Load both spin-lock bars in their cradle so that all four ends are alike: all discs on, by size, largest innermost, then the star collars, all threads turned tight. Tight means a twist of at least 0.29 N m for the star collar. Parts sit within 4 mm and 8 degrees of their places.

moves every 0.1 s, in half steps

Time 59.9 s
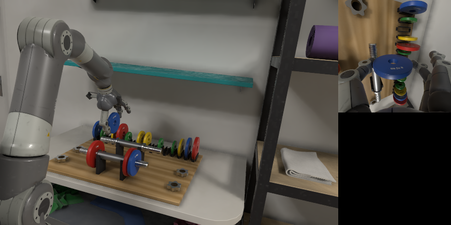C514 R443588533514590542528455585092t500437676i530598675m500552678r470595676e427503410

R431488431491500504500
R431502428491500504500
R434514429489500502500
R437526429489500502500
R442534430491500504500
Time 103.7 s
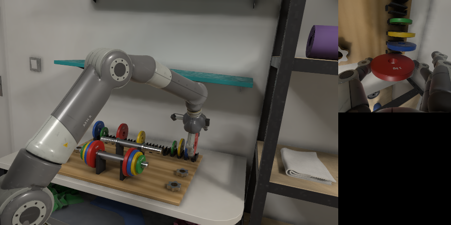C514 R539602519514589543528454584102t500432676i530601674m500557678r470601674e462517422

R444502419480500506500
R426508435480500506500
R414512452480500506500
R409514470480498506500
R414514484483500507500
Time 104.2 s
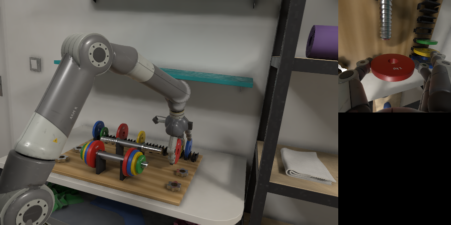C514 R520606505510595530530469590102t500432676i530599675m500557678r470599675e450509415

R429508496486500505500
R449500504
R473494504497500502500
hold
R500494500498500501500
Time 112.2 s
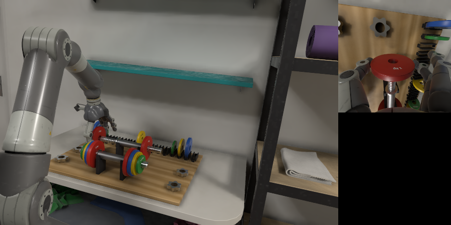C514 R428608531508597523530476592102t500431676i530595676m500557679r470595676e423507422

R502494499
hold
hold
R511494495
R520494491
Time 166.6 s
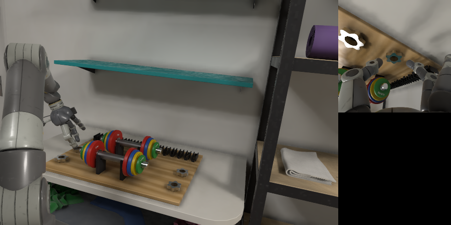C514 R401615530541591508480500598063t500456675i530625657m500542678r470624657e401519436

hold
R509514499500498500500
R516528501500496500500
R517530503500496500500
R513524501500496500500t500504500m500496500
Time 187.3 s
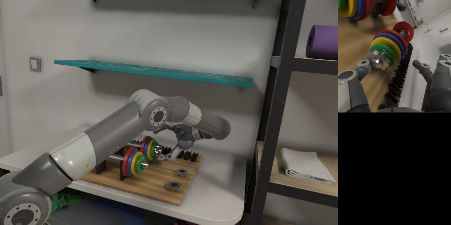C514 R499605515415544530485426565105t500432675i530619662m500560678r470624658e490544428

R490478471t500501501
R491472477t500502501
R491466484t500504501
R495462493t500505501
R498462504t500506501
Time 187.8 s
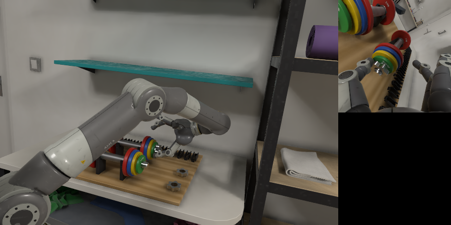C514 R497598509415544530485426566106t500432676i530619662m500560678r470624658e487537424

R502466513t500507500
R505470521500498500500t500507500
R508476529t500507500
R511486536t500508500
R513498544504498499500t500511500
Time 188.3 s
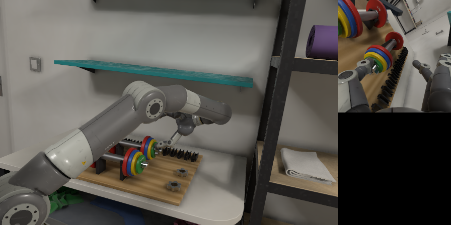C514 R498588513415544528485428568105t500432675i530619662m500560678r470624658e488540427

R514518549t500511501
R509530545
R506528530
R505530521t500499500
R502538518t500498500
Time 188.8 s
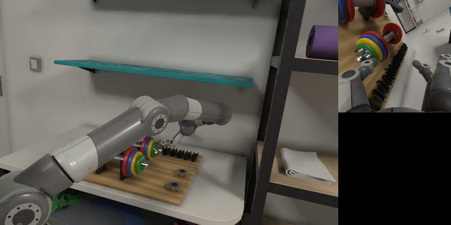C514 R501592522415544527484427567094t500443676i530619662m500560678r470624658e491552434

R498542508503500501500t500496500
R497536499t500495500
R497522499t500492500
R499512503t500490500
R503506515t500488500
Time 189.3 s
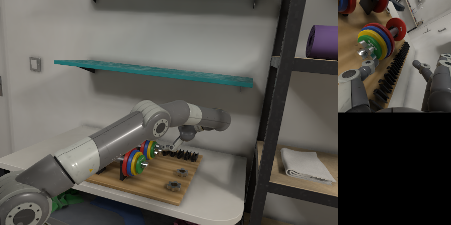C514 R501599524415544527483426566093t500445676i530619662m500560678r470624658e492555435

R509516513501506504500t500506500m500493500
R510538493502512511500t500511500m500488500
R510548469503516515500m500488500e510472469
R505544455502518518500t500508500m500488500
R500534447504518517500t500502500m500496500
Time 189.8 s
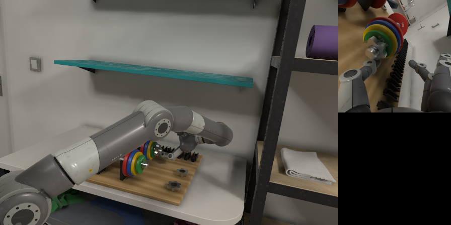C514 R503608521414535537498424565074t500450676i530619662m500548678r470624658e494553430

R496520442503518515500t500512498i500503497m500481497r500498502
R495506440501516516500t500504500i500506495m500497500r500501499
R496494445501516516500t500512498i500504496m500483497r500499501
R498490458501512512500t500499500i500505496m500506501r500502498
R497492478502506506500i500503497
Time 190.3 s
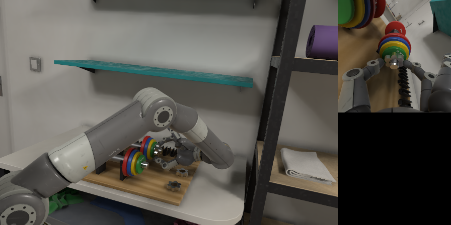C514 R502609506417521552520424562051t500460675i530622659m500534677r470623659e495541417

Rt500496501
Rr500503497
Ri500501499r500503497
R498500501503498498500t500508500m500492500r500502498
R498500501511498495500t500512500m500488500
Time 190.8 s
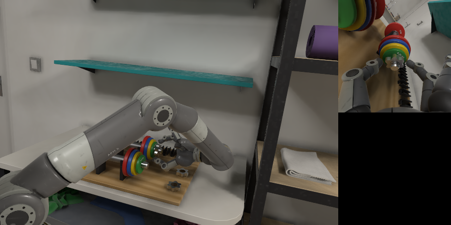C514 R502609506417520553520423561061t500457676i530624657m500541678r470622659e495541417

R500502500514498495500t500512500m500488500
Rt500512500m500488500
Rt500512500m500501500
R498500501500500500500t500504498i500499501m500491497r500502498
Rt500504498i500496504m500489497r500500499
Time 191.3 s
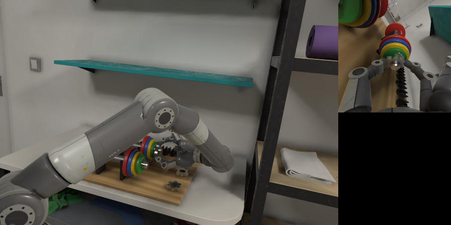C514 R502609505417518553518419556042t500469677i530625657m500534679r470622660e496542416

R498496501t500507497i500494505m500487497r500499500
R500498500494500502500t500509498i500494505m500489498r500499500
R500500500480500506500t500510498m500489498r500501499
R500500500468500510500t500510497i500495504m500488497r500502498
R498502501465500512500t500510497i500494505m500486496r500502499
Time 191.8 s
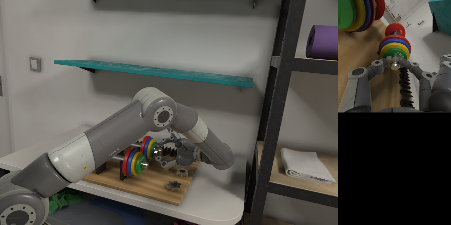C514 R502609506416522550521428566036t500470676i530617663m500529678r470614666e495542418

R499502503465500512500t500511497i500493505m500484496r500501500
R499504503464500511500t500511497i500496503m500483495e487506526
R499504503464500511500t500512497i500499500m500482495r500499501
R499504503466500511500i500499500m500480494
R501504502466500511500t500513496m500479493
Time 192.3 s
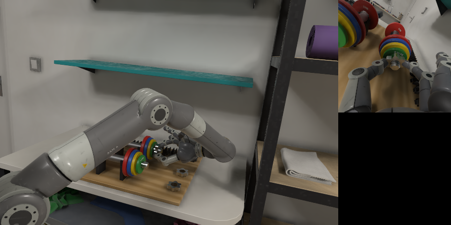C514 R502609506414528542528457586035t500471676i530611668m500529678r470614666e492543424

R501504502464500511500t500514496i500497502m500478493r500501499
R499506503462500512500t500515495m500477492
R499506503462500512500t500516495m500477492
R501506504462500512500m500475492r500498501
R501506502462500512500t500517494i500499500r500497502
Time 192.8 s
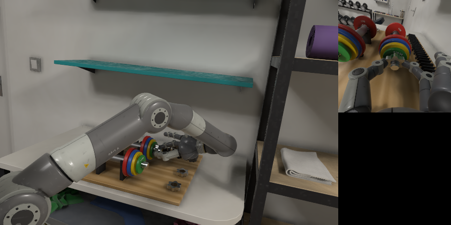C514 R502609506411531532531491595035t500471676i530608670m500529677r470614666e492548429

R501506502471500510500t500518494i500499501m500474491r500496503
R501506502482500505500t500519493i500498501m500472490r500496503
hold
Rt500521492i500498501m500471489r500499501
hold
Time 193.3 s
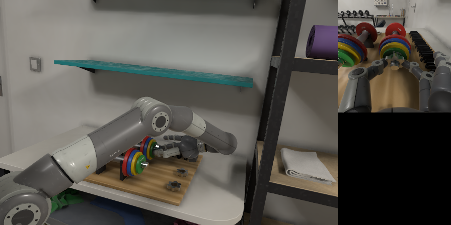C514 R502609506409531528531504595035t500470676i530605671m500528677r470609669e493551430

R500506500492500503500t500522492i500498501m500469488r500501499
R500506500482502505500t500523492m500468488r500502498
R500506500480502506500t500523491i500497501m500467487
R500508500486500505500t500524491i500498501m500466486r500498501
Ri500498501m500465485r500494504
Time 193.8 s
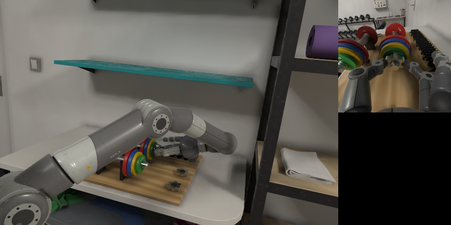C514 R502609506408530525531515594034t500471675i530602672m500528677r470611668e493553431

R500506500t500525490i500498501m500464484r500493504
Rt500526490m500463484r500495503
Rt500515495m500478493r500499500
R500502500t500501500i500501500m500498500r500503498
R500500500t500499500m500501500r500504498
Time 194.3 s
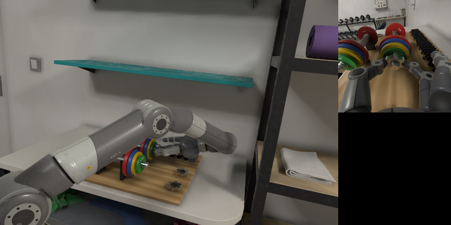C514 R502609506408530525531515594036t500469676i530602673m500529678r470606671e493553431

R500500500t500498500m500502500
Rt500497500m500503500
Rt500493500i500505497m500507500r500504497
Rt500486500i500514491m500514500r500510493
Ri500516489m500510500r500512491
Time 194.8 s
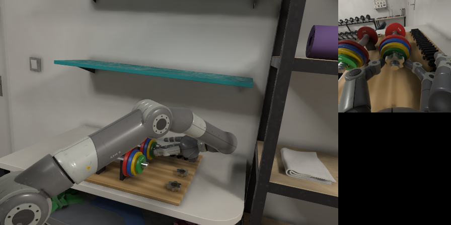C514 R502609506408530525531516594057t500460676i530611668m500540678r470615665e493553432

Rt500493500i500515490r500510492
Ri500510492r500507494
R509498496501500497500i500506495
R531492488499500496500r500503497
R543492485496502488500i500502498
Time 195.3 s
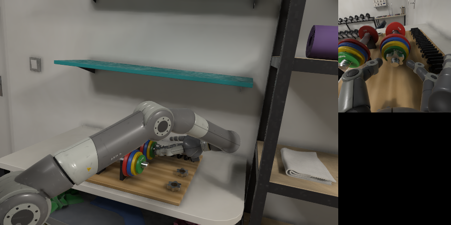C514 R505608505409532525531516594064t500456676i530623658m500543678r470624658e494554430

R537498484494506477500e486476500
R521498485492506471500e467454505
R517500486491506470500e462448504
R520504486491506470500
R520504486493506468500
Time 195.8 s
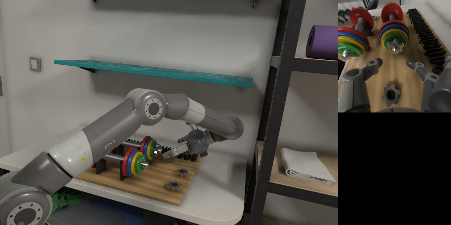C514 R513609501423558527541513590064t500456676i530624657m500543678r470625657e487544431

R520504484492508467500
R524504481492508467500
R524506481493506468500
R526510482491506470500
R531510478490506468500
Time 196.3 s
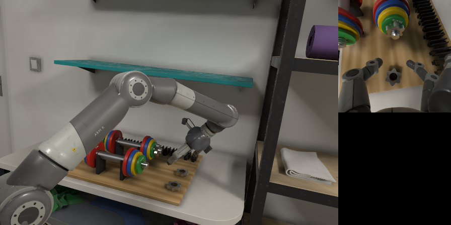C514 R520611496443578526549507587064t500456676i530624657m500543678r470625657e477532430

R537512472490506468500
R538512471492506471500
R538514471494504477500
R530510480497502485500
R515506490497502492500
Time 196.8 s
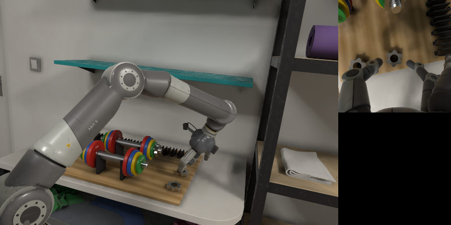C514 R530615489463590523554500584064t500456676i530624657m500543678r470625657e471526429

hold
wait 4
R498500501
hold
R498500501
hold
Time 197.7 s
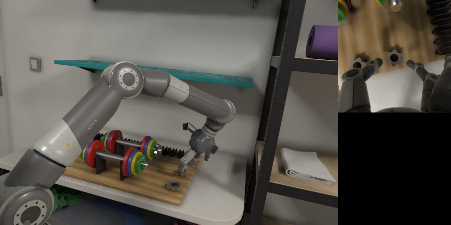C514 R530615489465591523555500584064t500456676i530624657m500543678r470625657e470526429

hold
R493514505
R488528508500502500500e491504511
R488530508500504500500
R489524505t500504500m500496501
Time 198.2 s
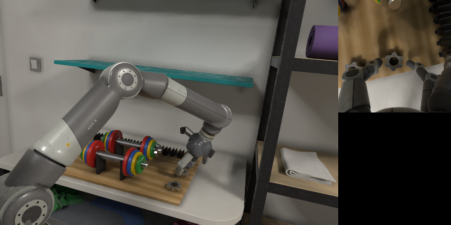C514 R529620490465591523556500583064t500456676i530624657m500543678r470625657e469527431

R492516503t500512500m500488501
R497510502t500512500m500488500
R498504501500502500500t500512500m500487500
Rt500513500m500487500
R500504500t500513500m500488500
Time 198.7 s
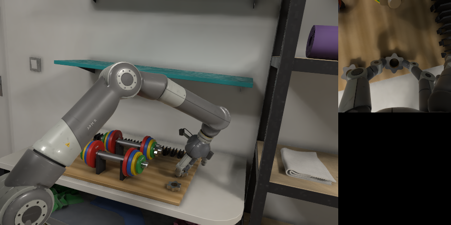C514 R527622491465591524557501582038t500467677i530624657m500528679r470625657e469527431

R500504500t500506498i500499501m500491497r500499501
Rt500517494i500496504m500473489r500495504
Rt500528488i500493506m500458478r500493506
Rt500532486i500492506m500455476r500492506
Rt500533486i500492506m500455476r500492506
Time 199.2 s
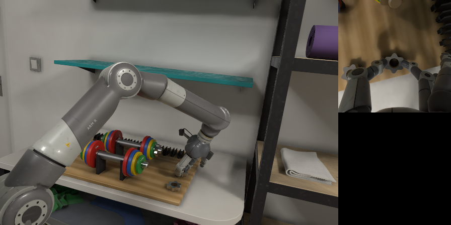C514 R527622491465591523557501582033t500469676i530617663m500526678r470617663e469527431

R501500502i500492506r500492506
R498482501501500497500i500492505r500492505
R490458500501500494500t500530488i500492505m500457479r500492505
R462442497497498485500i500492505m500456478r500492505
R433438498493498476500t500527489i500492505m500460481r500492505
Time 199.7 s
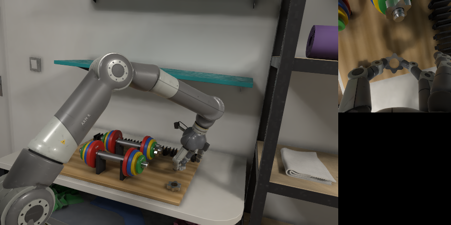C514 R522613490472594522557497582033t500470676i530605671m500526678r470605671e462521429

R413438501490500471500t500530488i500492505m500456478r500492504
R411440501488500469500t500532487i500492504m500454476r500491504
R409444502487500467500
R405446507487500467500i500496502r500496502
R401450512488498469500
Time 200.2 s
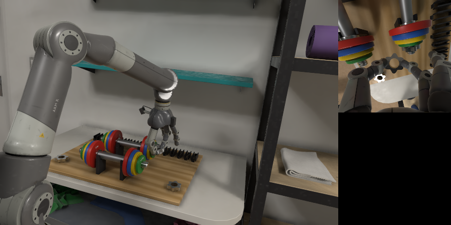C514 R500599491499599513555489583033t500470676i530596676m500526678r470595676e435504413

R403458514490498471500
R400464518488500472500
R399468523488500472500
R397478530491500472500
R397484534491500472500
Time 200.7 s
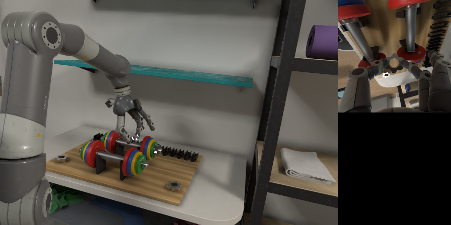C514 R470590497528596504551481584033t500470676i530595676m500526678r470594676e424500402

R398490539488500472500
R399496540488498472500
R401504544490498471500e445522557
R404508547488500469500
R404516551488500469500
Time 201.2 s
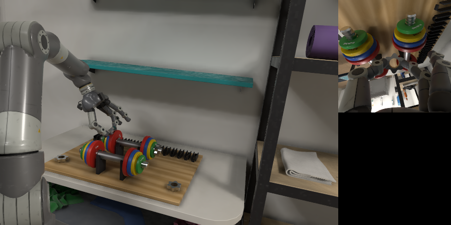C514 R443590509554584494545477586033t500470676i530595677m500526678r470594676e410505415

R413524553489500466500
R424530552489500466500
R434536553489498466500
R450542551488498465500
R462546550488500465500
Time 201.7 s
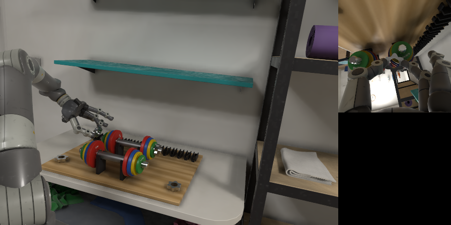C514 R425599523578561486536473589033t500470676i530595677m500526678r470594676e389525437

R471550549489500466500
R482548544490498468500
R502536528493498476500
R518522512494498485500
R517508500
